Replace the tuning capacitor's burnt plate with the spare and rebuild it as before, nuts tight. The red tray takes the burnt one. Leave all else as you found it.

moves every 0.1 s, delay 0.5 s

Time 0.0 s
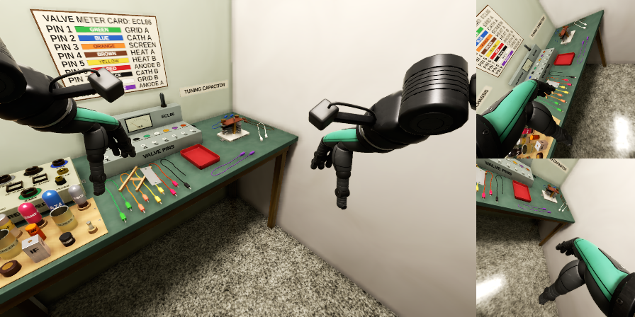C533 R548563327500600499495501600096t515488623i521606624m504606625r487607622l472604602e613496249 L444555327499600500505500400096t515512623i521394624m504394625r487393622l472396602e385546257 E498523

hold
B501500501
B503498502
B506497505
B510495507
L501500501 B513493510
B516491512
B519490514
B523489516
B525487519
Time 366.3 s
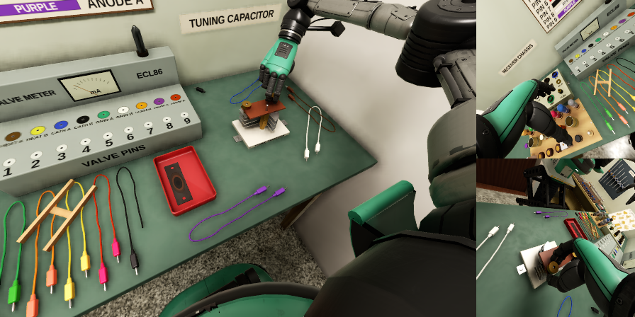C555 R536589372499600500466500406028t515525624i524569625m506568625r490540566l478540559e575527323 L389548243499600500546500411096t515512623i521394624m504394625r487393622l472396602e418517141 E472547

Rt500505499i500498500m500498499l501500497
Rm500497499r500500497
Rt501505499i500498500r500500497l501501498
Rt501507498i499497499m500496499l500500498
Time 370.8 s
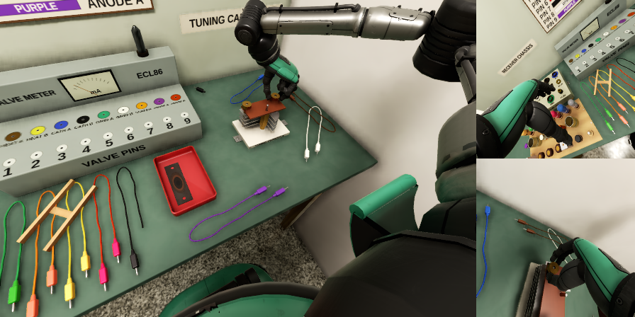C555 R536590371500600500595500532024t516527624i524567625m506566625r490543556l478542551e583524320 L389548243499600500546500411096t515512623i521394624m504394625r487393622l472396602e418517141 E472547

R501500500500443501500r500498503l500499504
R501500501500447501500r500498503l500499504
R501499501501452501500r500500502
R501499501501455501500r500500502
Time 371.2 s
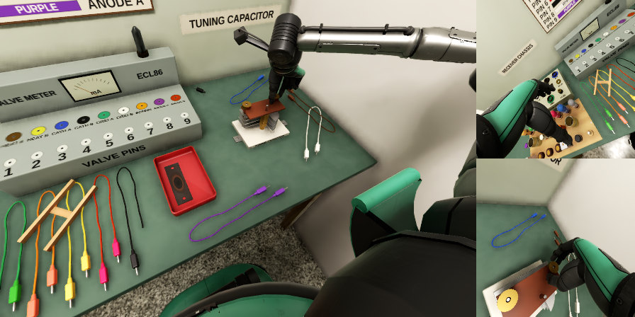C555 R536590371500600499538501592026t516526624i524568625m507568625r490542556l478541551e601526308 L389548243499600500546500411096t515512623i521394624m504394625r487393622l472396602e418517141 E472547

R501499501500455501500r500500502l501500501
R500500502500455501500r500500502
R501500501500454500500
R501499501500450500500r500501501l500500501
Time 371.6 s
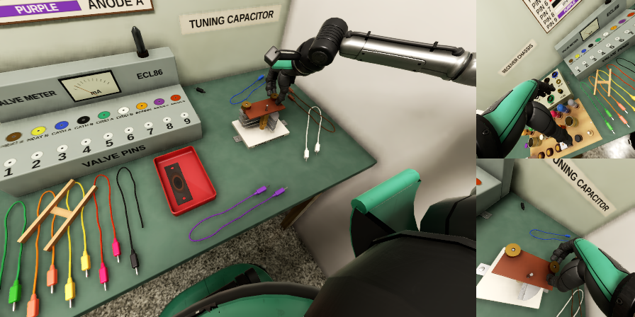C555 R536590371500600499460501592028t515525624i524569625m507569625r490540562l478539557e612531297 L389548243499600500546500411096t515512623i521394624m504394625r487393622l472396602e418517141 E472547

R500500501500445500500r500501501e470493532
R499500501500440500500
R499499501500438500500r500500501
R499499500500437500500e446498536
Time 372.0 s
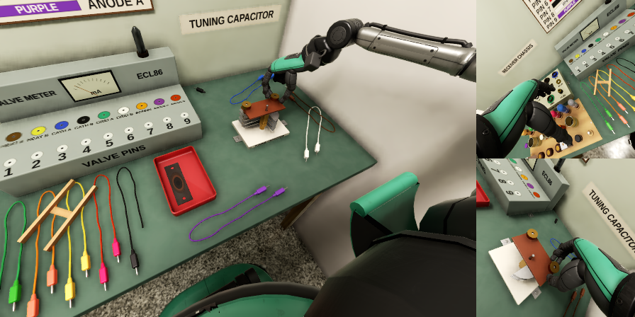C555 R536590371500600499414500551028t515525624i524569625m507569625r490540564l479539559e612531297 L389548243499600500546500411096t515512623i521394624m504394625r487393622l472396602e418517141 E472547

R499500500500436500500
R499500500500437499500e441498526
R499500499500439498500t500502500i500499500m500498500
R500499500500447498500t500505500i500496500m500495500
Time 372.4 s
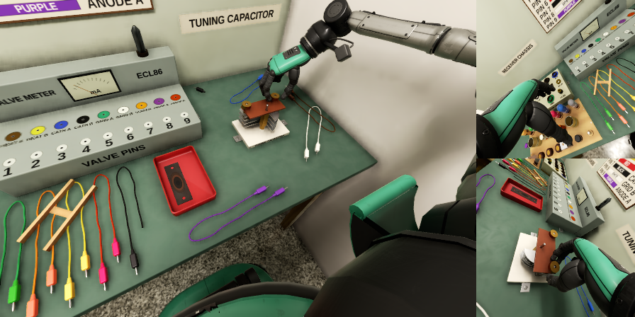C555 R536590371500600500402500479028t515525624i524569625m506569625r490540565l479539560e601528309 L389547243499600500546500411096t515512623i521394624m504394625r487393622l472396602e418517141 E472547

R500500500500456499500m500495500e473497506
R501500500500473499500t500501500i500496500m500496500
Rt500503499i499500500m500499499
R501500500t500507498i499499500m500498499r500500498l500500498
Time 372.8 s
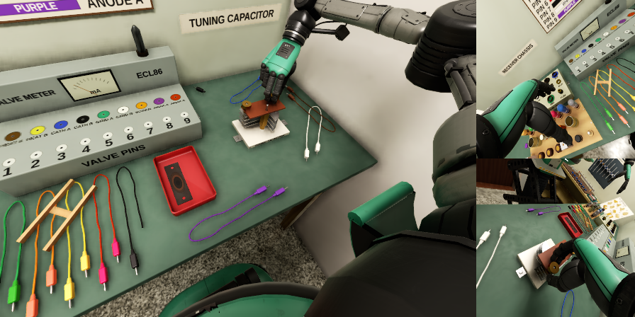C555 R536590372499600500453499412028t515525624i524569625m506569625r490540566l479539560e579528322 L389547243499600500546500411096t515512623i521394624m504394625r487393622l472396602e418517141 E472547

Rt500506499m500499499r500500497l501500497
Rt500506499m500498500
R500500500500506500500t500506499i500498499m500497499r500500497l501501497
R500500500500520500500t501508498m500496499r500500497
